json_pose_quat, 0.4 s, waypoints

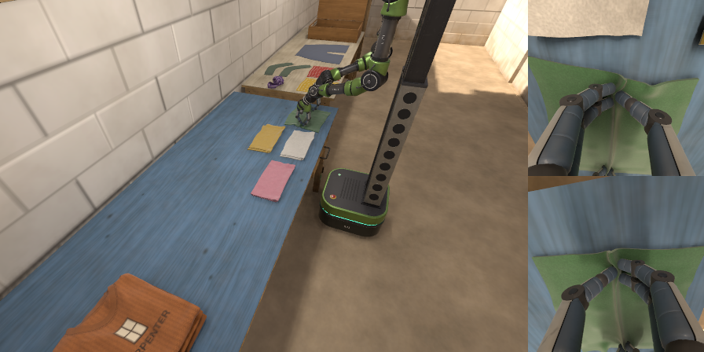R 426 -100 825, 0 0 -100, -100 5 0, 0, tips 0 -7 146, 12 11 147, -12 10 147. L 436 117 825, 0 0 -100, 100 -5 0, 0, tips 0 7 146, 12 -9 147, -12 -9 147. Base. Camera 77 1613 1725, 29 -69 -67, -93 -38 -2
{"right": {"position": [0.426, -0.100, 0.825], "rotation": [0.001, 0.690, -0.724, 0.000], "gripper": 0.000, "thumb": [0.000, -0.007, 0.146], "index": [0.012, 0.011, 0.147], "middle": [-0.012, 0.010, 0.147]}, "left": {"position": [0.436, 0.117, 0.825], "rotation": [0.001, -0.723, -0.691, 0.000], "gripper": 0.000, "thumb": [0.000, 0.007, 0.146], "index": [0.012, -0.009, 0.147], "middle": [-0.012, -0.009, 0.147]}, "base": [0.000, 0.000, 0.000]}

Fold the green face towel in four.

{"right": {"position": [0.434, -0.100, 0.862], "rotation": [0.001, 0.690, -0.724, 0.001], "thumb": [0.000, 0.007, 0.140], "index": [0.012, 0.002, 0.144], "middle": [-0.012, 0.000, 0.143]}, "left": {"position": [0.444, 0.118, 0.861], "thumb": [0.000, -0.005, 0.140], "index": [0.012, 0.001, 0.143], "middle": [-0.012, -0.001, 0.143]}}
